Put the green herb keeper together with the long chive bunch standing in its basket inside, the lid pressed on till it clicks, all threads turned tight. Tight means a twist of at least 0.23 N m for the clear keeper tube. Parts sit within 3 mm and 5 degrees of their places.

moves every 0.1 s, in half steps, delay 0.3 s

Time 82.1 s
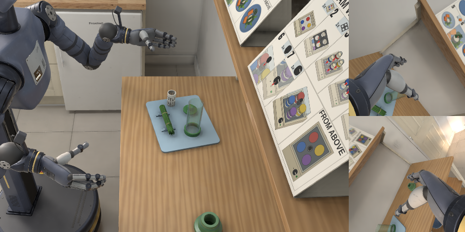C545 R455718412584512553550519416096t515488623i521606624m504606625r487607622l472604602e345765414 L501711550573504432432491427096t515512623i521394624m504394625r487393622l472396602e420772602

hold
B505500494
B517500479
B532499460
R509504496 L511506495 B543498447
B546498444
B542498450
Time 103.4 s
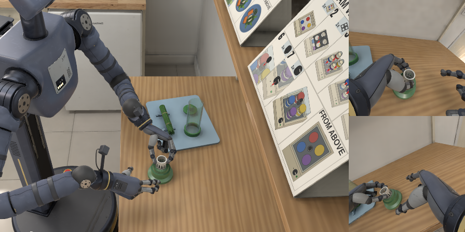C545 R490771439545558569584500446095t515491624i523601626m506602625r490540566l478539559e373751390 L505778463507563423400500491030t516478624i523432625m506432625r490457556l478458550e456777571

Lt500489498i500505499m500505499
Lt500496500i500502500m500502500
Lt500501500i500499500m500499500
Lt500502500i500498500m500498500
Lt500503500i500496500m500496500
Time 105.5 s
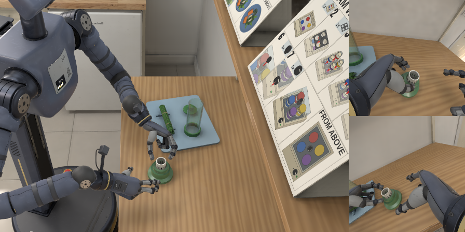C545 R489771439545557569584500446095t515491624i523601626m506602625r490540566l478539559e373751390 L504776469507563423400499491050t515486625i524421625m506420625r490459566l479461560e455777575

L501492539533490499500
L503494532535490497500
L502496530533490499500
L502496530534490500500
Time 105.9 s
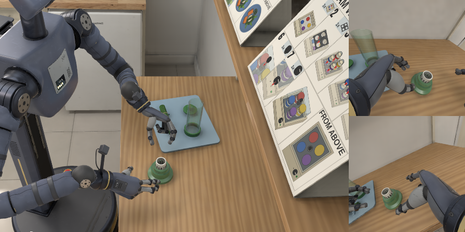C545 R489770439545558569584500446095t515491624i523601626m506602625r490540566l478539559e373751390 L504772483511573433401502486050t515486625i524421625m506420625r490459566l479461560e458774583

L502496530536490499500
L502496530535490497500
L502498530533490499500
L504498529533490499500e529478482
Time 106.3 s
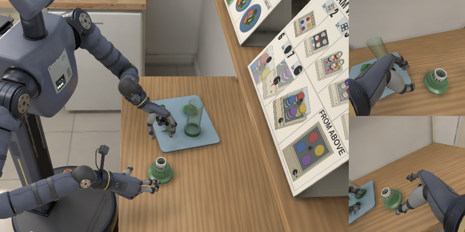C545 R489770439545558569584500446095t515491624i523601626m506602625r490540566l478539559e373751390 L504772490516588454402507480050t515486625i524421625m506420625r490459566l479461560e463771579

L503498525526492499500
L500496514519496499500e510494483
L499486488511502495500e438552436
L502490499512498496500e349600387
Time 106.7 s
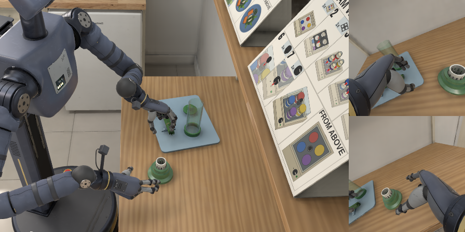C545 R489770439545558569584500446095t515491624i523601626m506602625r490540566l478539559e373751390 L505771498520596478404514476050t515486625i524421625m506420625r490459566l479461560e469767574

L500510534526488502500e354578400
L500514549536486502500e439526455
L504506541535488497500e489502481
L508502536534490496500e485502476
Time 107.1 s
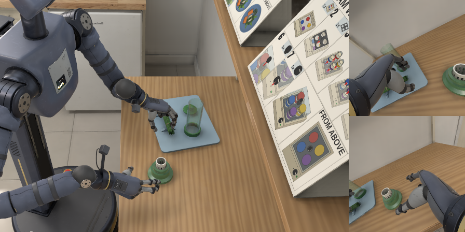C545 R490771439545558569584500446095t515491624i523601626m506602625r490540566l478539559e372751390 L505770500520597489405517475050t515486625i524421625m506420625r490459566l479461560e456777561

L505502531533490499500e475504471
L501498529533490499500e479502473
L500500527533490499500e485502482
L504502529530490498500e490502490
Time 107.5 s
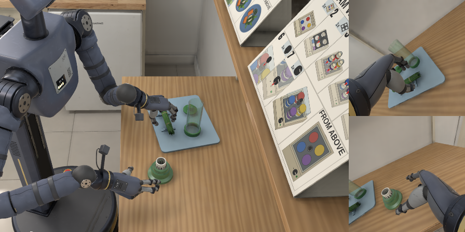C545 R490771439545558568584500446095t515491624i523601626m506602625r490540566l478539559e372751390 L506771509521597515407525473050t515486625i524421625m506420625r490459566l479461560e447781553

L505502524525492497500e494502495
L503502518519494499500e496502498
L500500510e497500500
L500500503504500499500
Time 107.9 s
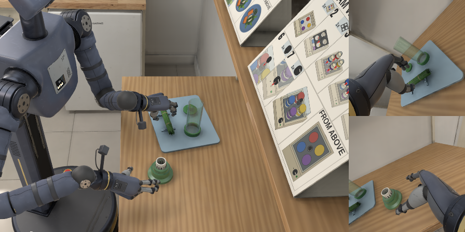C545 R489771439545558569584500446095t515491624i523601626m506602625r490540566l478539559e372751390 L506771516520590539409532472050t515486625i524421625m506420625r490459566l479461560e443781549

hold
L500500500500500500500
Lt500498500i500502500m500502500
L503514505t500496500r500500499e500504514
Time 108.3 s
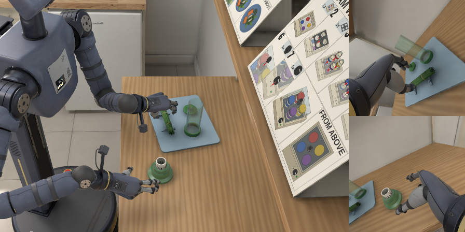C545 R489770439545558569584500446095t515491624i523601626m506602625r490540566l478539559e373751390 L506771518519587545410534473050t515486625i524421625m506420625r490459566l479461560e442781549

L506536513t500499500i500501500m500501500e494508529
L509554520t500499500m500501500e484512536
L511562522e478514538
L509558520499502498500
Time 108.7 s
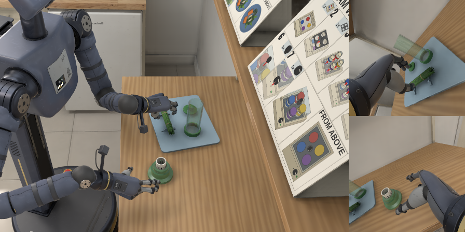C545 R489771439545557569584500446095t515491624i523601626m506602625r490540566l478539559e372751390 L507773519520587545410534473046t515484625i524423625m506422625r490459566l479461560e443781549

L509544516
L504526509
L502510503
hold
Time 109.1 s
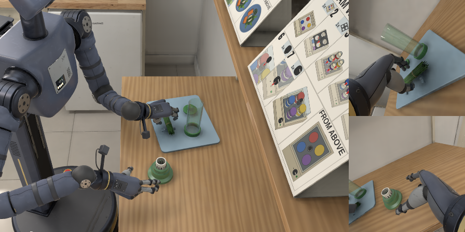C545 R489771439545558569584500446095t515491624i523601626m506602625r490540566l478539559e372751390 L509786523520587545410534474046t515484625i524423625m506422625r490459566l479461560e439784557

hold
Lt501499500i500502500m500502500
Lt501495500i500505500m500505500
Li500505500
Lt501495500i500505500m500505500
L498500501t500495500i500505500m500505500
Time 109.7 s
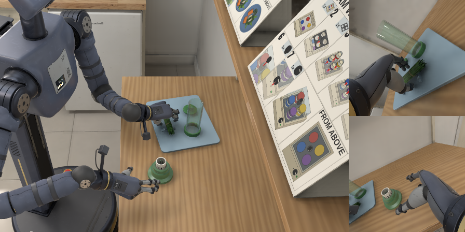C545 R489770439545558569584500446095t515491624i523601626m506602625r490540566l478539559e372751390 L509788524520587544410534474045t514483625i524423625m506423625r490459566l479461560e437784559

Li500505500m500505500
Lt500495500i500505500m500505500
Lt500495500i500505500m500505500
Lt500495500i500505500m500505500
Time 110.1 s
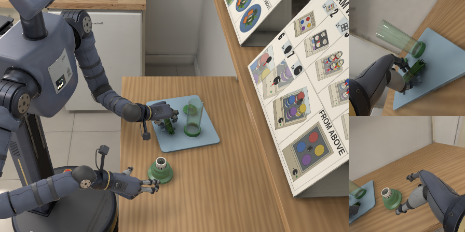C545 R490771439545558569584500446095t515491624i523601626m506602625r490540566l478539559e373751390 L509788524520587544410534474032t515477625i524430625m506429625r490459566l479461560e437784559

Lt500495500i500505500m500505500
Lt500494500i500506500m500505500
Lt500493499i500507499m500506499
Lt500497499i499508499m500507499
